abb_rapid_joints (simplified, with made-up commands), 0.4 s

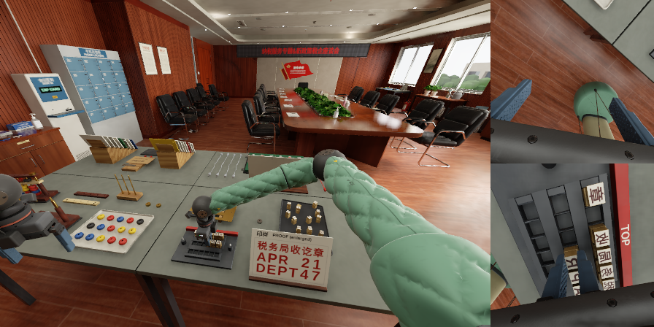R joints 85 28 -110 105 -101 69 14, 689 -8 53, 0 0 -100, 91 -41 0, 15. L joints 103 78 -104 125 -89 87 -133, 593 432 293, 0 0 -100, 0 -100 0, 110. Torso joints 755. Camera 150 -21 741, 84 -25 -48, -28 -96 1
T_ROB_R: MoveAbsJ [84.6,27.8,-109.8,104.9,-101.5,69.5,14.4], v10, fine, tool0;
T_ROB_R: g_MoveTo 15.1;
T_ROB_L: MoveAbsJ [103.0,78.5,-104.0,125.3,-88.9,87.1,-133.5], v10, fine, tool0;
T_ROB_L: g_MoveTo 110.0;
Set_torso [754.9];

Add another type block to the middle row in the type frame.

T_ROB_R: MoveAbsJ [84.5,27.8,-109.8,104.8,-101.5,69.5,14.3], v10, fine, tool0;
T_ROB_R: g_MoveTo 30.1;
